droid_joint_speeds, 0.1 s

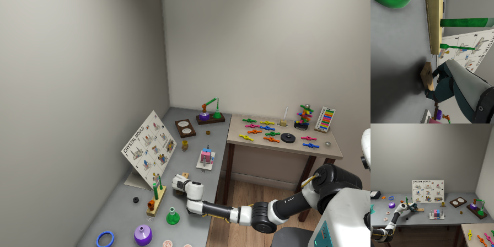R joints 24 7 65 -44 -48 -1, 581 -416 23, 2 -76 -65, 100 2 0, 20, tips 15 22 124, 16 70 126, 6 44 72, -10 40 65, -21 39 58. Torso joints 361. Base. Camera 325 343 974, 24 -79 -56, -96 -27 -3

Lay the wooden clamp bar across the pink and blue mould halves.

[-0.10, 0.31, 0.66, 0.62, -0.39, -0.52, 0.95, 0.000, 0.000, 0.000, 0.000, 0.000, 0.000, 0.000, 0.000, -0.018, 0.000, 0.000, -0.017, 0.000, 0.000, 0.000, 0.000, 0.000, 0.000, 0.00]
